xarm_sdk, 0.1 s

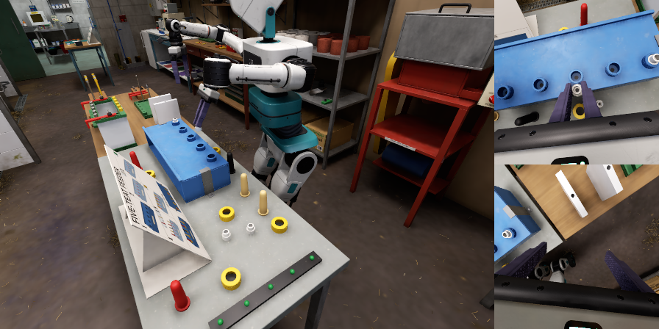R 400 -440 275, 0 0 -100, -50 -87 0, 128. L 412 -18 176, 49 8 -87, 16 -99 0, 20. Base. Camera 529 1015 643, -26 -78 -57, -94 34 -4
right.set_servo_cartesian([400.4, -439.5, 275.2, -180.0, -0.2, -29.8])
right.set_gripper_position(850)
left.set_servo_cartesian([411.6, -17.9, 175.9, -179.9, -29.7, 9.0])
left.set_gripper_position(133)
base.move(0.0, 0.0, 0.0)

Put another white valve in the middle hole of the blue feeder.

left.set_servo_cartesian([421.1, -15.7, 174.9, -179.9, -29.7, 9.0])
left.set_gripper_position(94)
